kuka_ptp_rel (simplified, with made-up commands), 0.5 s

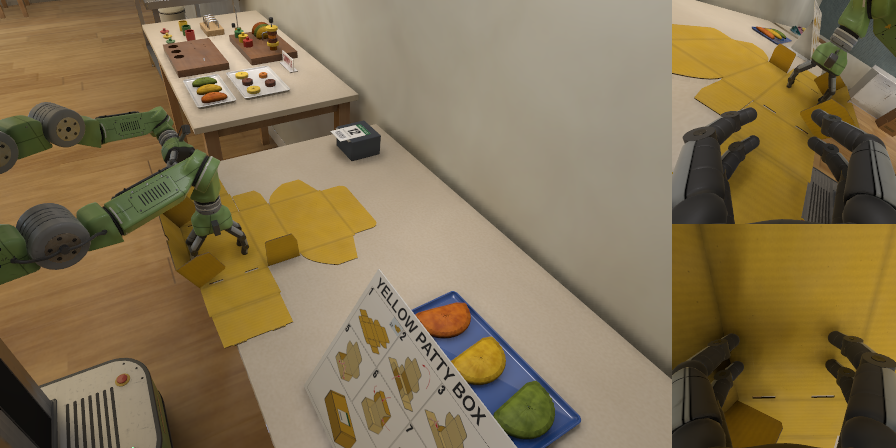R joints -20 -2 72 26 40 -118 59, 524 -35 817, 0 1 -100, 100 1 0, 99, tips 18 -58 147, 18 58 147, -18 59 147, -18 -58 147. L joints 33 10 61 3 112 -130 50, 536 232 879, 21 -92 -33, -85 -33 41, 60, tips 18 38 147, 18 -38 146, -18 -37 147, -18 38 147. Torso joints 680. Base. Camera 428 -913 1618, 33 69 -65, 90 -44 0

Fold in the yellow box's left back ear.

R: PTP_REL {A1 -0.67, A2 -3.95, A3 3.45, A4 2.67, A5 -0.79, A6 0.07, A7 0.93}
R: GRIP(100.0)
R: SET_middle({middle_x 0.0, middle_y -2.4, middle_z 0.2})
L: PTP_REL {A1 -2.19, A2 8.77, A3 -6.59, A4 -1.83, A5 -6.12, A6 10.67, A7 14.26}
L: GRIP(60.2)
